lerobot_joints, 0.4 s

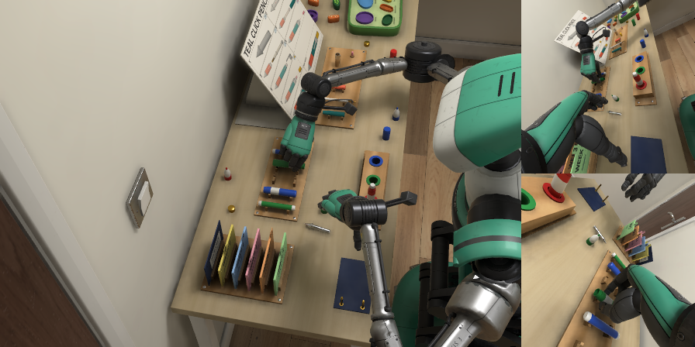R joints 73 55 -53 106 93 -68 -54, 549 -148 35, 26 0 -97, 1 100 0, 5, tips 15 31 124, 16 59 126, 6 44 65, -10 41 57, -21 40 52. L joints 91 65 -56 139 92 -72 14, 389 86 136, 0 0 -100, -49 87 0, 96, tips 15 12 123, 21 -106 124, 4 -106 125, -13 -107 122, -28 -104 102. Torso joints 128. Base. Camera 352 859 1298, 18 -60 -78, -98 -21 -6
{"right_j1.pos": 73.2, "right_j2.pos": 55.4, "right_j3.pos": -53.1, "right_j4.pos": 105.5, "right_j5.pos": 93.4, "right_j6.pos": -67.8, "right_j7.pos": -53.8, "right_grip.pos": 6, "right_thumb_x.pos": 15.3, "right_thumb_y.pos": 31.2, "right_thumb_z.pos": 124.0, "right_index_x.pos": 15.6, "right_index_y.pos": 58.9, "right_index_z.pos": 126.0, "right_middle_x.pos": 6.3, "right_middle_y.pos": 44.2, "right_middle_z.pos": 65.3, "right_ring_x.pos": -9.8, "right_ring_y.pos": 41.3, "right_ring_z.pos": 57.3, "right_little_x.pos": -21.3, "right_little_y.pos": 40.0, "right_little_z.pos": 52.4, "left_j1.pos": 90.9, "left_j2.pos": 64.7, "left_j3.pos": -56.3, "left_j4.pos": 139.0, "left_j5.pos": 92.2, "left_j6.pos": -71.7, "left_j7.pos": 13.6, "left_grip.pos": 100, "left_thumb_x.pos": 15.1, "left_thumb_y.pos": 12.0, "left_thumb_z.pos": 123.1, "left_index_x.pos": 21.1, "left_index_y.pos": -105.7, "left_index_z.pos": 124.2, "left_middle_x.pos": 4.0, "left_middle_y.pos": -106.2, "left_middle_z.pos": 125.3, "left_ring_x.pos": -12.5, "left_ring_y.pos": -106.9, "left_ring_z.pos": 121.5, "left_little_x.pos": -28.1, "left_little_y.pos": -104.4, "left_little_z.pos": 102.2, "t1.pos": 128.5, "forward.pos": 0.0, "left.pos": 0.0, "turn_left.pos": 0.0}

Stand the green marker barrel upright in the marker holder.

{"right_j1.pos": 76.6, "right_j2.pos": 54.4, "right_j3.pos": -51.0, "right_j4.pos": 104.1, "right_j5.pos": 98.7, "right_j6.pos": -74.1, "right_j7.pos": -48.4, "right_grip.pos": 0, "right_thumb_x.pos": 16.0, "right_thumb_y.pos": 38.5, "right_thumb_z.pos": 122.1, "right_index_x.pos": 16.7, "right_index_y.pos": 50.7, "right_index_z.pos": 122.9, "right_middle_x.pos": 6.3, "right_middle_y.pos": 45.2, "right_middle_z.pos": 63.0, "right_ring_x.pos": -10.7, "right_ring_y.pos": 42.8, "right_ring_z.pos": 56.1, "right_little_x.pos": -21.4, "right_little_y.pos": 41.4, "right_little_z.pos": 51.3, "left_j1.pos": 90.9, "left_j2.pos": 64.7, "left_j3.pos": -56.3, "left_j4.pos": 139.0, "left_j5.pos": 92.2, "left_j6.pos": -71.7, "left_j7.pos": 13.6, "left_grip.pos": 100, "left_thumb_x.pos": 15.1, "left_thumb_y.pos": 12.0, "left_thumb_z.pos": 123.1, "left_index_x.pos": 21.1, "left_index_y.pos": -105.7, "left_index_z.pos": 124.2, "left_middle_x.pos": 4.0, "left_middle_y.pos": -106.2, "left_middle_z.pos": 125.3, "left_ring_x.pos": -12.5, "left_ring_y.pos": -106.9, "left_ring_z.pos": 121.5, "left_little_x.pos": -28.1, "left_little_y.pos": -104.4, "left_little_z.pos": 102.2, "t1.pos": 128.5, "forward.pos": 0.0, "left.pos": 0.0, "turn_left.pos": 0.0}
